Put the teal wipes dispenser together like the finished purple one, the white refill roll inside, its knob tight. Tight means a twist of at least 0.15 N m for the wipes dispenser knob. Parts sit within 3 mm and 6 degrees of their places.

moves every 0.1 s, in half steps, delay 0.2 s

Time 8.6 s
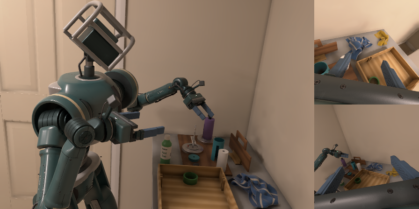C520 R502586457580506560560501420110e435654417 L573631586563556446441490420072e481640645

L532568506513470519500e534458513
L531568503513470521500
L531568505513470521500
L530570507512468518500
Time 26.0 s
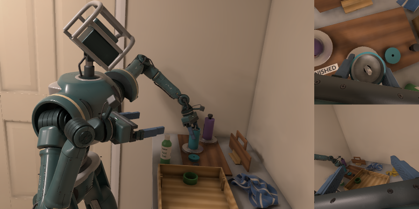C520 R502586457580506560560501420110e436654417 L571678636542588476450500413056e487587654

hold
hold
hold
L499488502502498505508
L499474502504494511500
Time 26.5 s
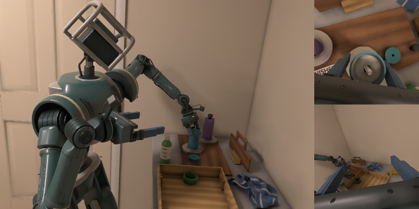C520 R502586457580506560560502420110e436654417 L571679636542588476450500413074e487587654

L497454503509488519500
L495438502513482525500
L494434499514476524500
L494440493512470518500e499488497
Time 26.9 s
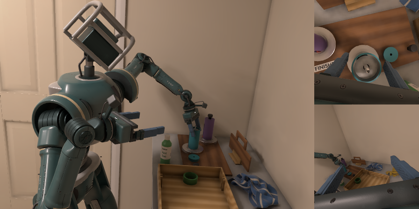C520 R502586457580506560560501420110e436654417 L570672636534592482455499410082e487585654

L496460480507466508500
L498478471503464497500
L497490468501462492500
L497490468500460491500
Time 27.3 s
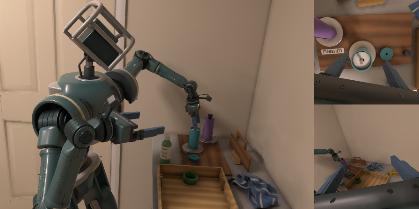C520 R502586457580506560560501420110e436654417 L569661634527596495476502403082e486581653

L496490465500460489500
L495492467500462489500
L497492468500462489500
L497490468501462492500
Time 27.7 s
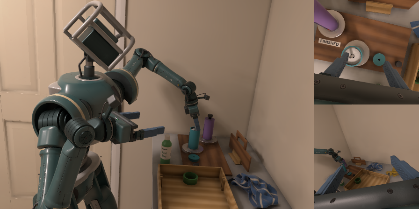C520 R502586457580506560560501420110e436654417 L568659627534594505505503400082e486578652

L495490467501460492500
L495492467500460489500
L494494469500462489500
L494502469501462492500
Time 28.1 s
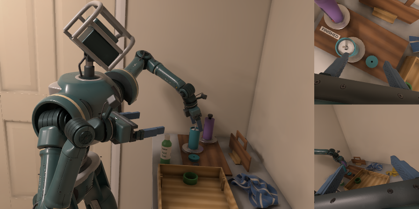C520 R502586457580506560560501420110e436654417 L567657620538591515533503405082e489581652

L495520472501460492500
L494542473501460492500
L494566475502462495500
L493586477502462496500
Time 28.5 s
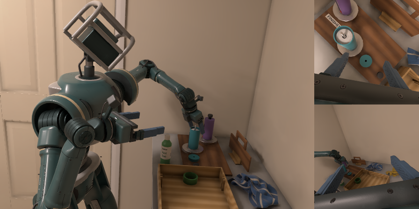C520 R502586457580506560560502420110e436654417 L566659614538589527558500419082e494593653

L491600481502462496500
L490600483502464496500
L493578486501472498500
L496552489501482498500
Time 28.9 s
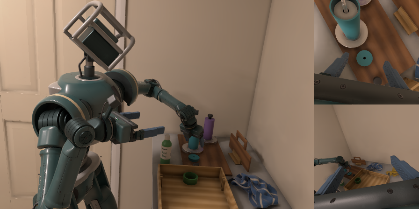C520 R502586457580507560560502420110e436654417 L565678609531587537578499438082e501618648

L498524495501492498500
hold
hold
L502508505500500500492
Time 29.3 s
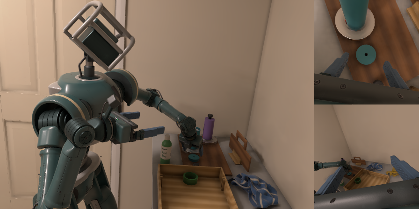C520 R502586457580506560560501420110e436654417 L564687607528587541585498447082e502629643

L507520510
L511534516
L513540519
L510536517
L506526511
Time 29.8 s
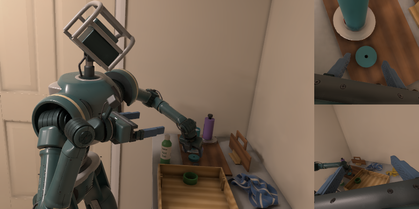C520 R502586457580506560560501420110e436654417 L565691609527587541585498447074e502630643

L504512506
hold
L500500500
L500500500500500500479
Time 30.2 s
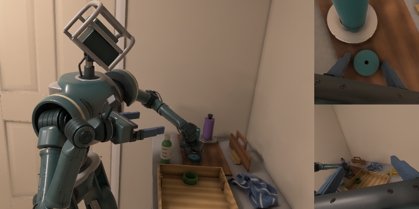C520 R502586457580506560560502420110e436654417 L567697612528587541585498447074e501631642

hold
hold
hold
L500500500500500500495
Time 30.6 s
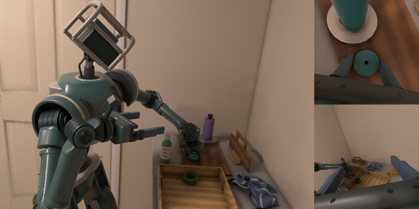C520 R502586457580506560560501420110e436654417 L567697612528587541585498447057e501631642

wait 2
L501488503
L502470505
L501444512
L501424518
L502412525
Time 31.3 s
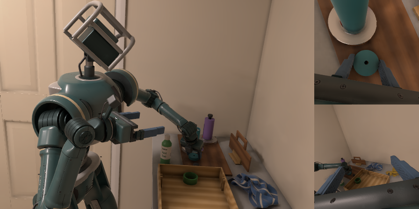C520 R502586457580506560560502420110e436654417 L567694612528587541585498447056e501630643

L503406532
L505406537
L505410544
L504414550
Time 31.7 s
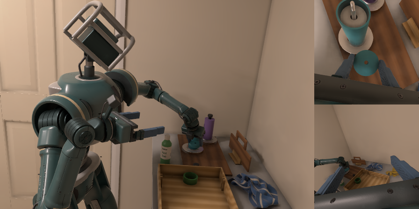C520 R502586457580506560560501420110e436654417 L567676617528587541585498447056e500617648

L503422556
L503444567e468402508
L505470572
L502498554
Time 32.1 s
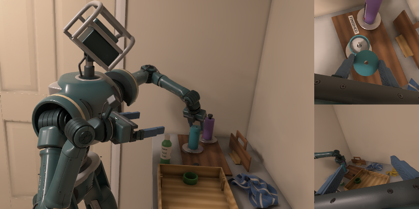C520 R502586457580506560560501420110e436654417 L568658628528587541585498447056e496597652

L502516525
L499518506
L499508502
hold
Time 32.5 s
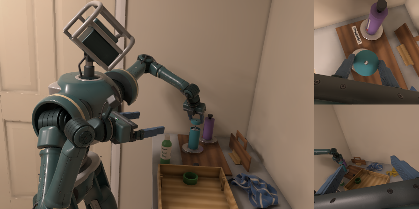C520 R502586457580506560560502420110e436654417 L568656639528587541585498447056e492586653

hold
hold
L500502500
L500506500
L501510498
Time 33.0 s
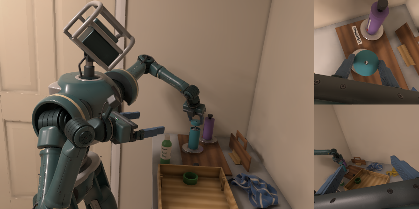C520 R502586457580506560560501420110e436654417 L568657639528587541585498447056e492586653

L501512498
L498512499
L498512499
L500512500
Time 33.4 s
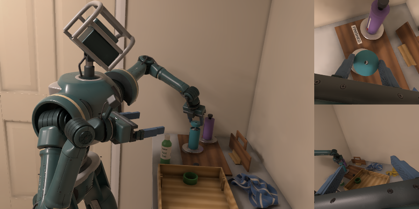C520 R502586457580506560560501420110e436654417 L568659639528587541585498447056e492588653

L500512500
L500510500
L500510500
L500512500
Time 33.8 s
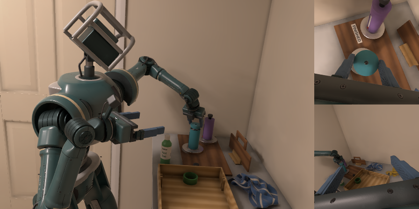C520 R502586457580506560560501420110e436654417 L568661639528587541585498447056e493589653

L500512500
L500512500
L500512500
L500508500
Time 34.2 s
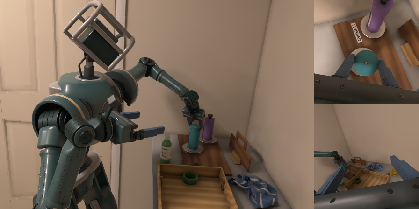C520 R502586457580506560560501420110e436654417 L568664639528587541585498447056e493590653

hold
hold
L500502500500500500518
hold
hold
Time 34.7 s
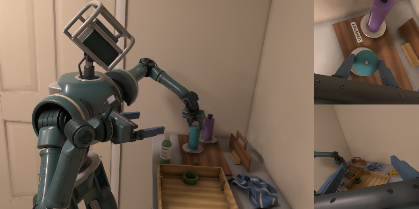C520 R502586457580506560560501420110e436654417 L568665639528587541585498447056e494591653

hold
hold
hold
hold
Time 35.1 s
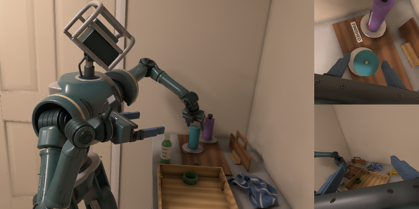C520 R502586457580506560560502420110e436654417 L568665639528587541585498447074e494591653

hold
L494484493497498501500
L490470483495494502480
L485468460490484502500
L483480440483474503500
L490506430479470504500
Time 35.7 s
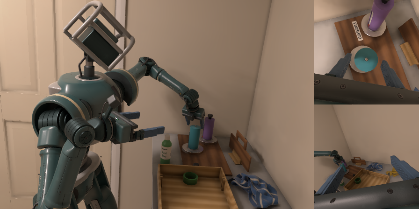C520 R502586457580506560560501420110e436654417 L567661636526588540587497450066e493589653

L497534429479468504500
L500550428479468504500
L502552426479468504500
L500550426479468504500
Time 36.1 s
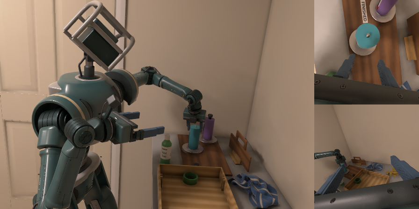C520 R502586457580506560560501420110e436654417 L565664621516594530596493471054e497602652

L502548426479466504500
L501550428478468505500
L501550428479468504500
L500548428479468504500
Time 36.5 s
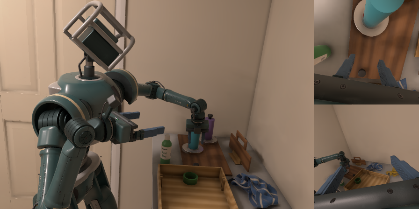C520 R502586457580506560560501420110e436654417 L566675606507598517600493496054e504620646

L502544433479470504500
L501534448484478502500
L502522466490486502500
L501510483496494500500
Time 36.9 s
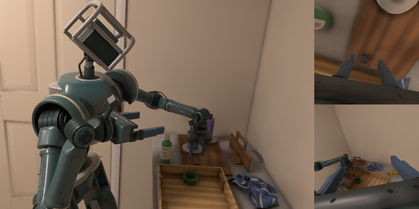C520 R502586457580506560560501420110e436654417 L566685591502600503598498519054e507632639

L501504494498498499500
hold
hold
L499508502500500500492
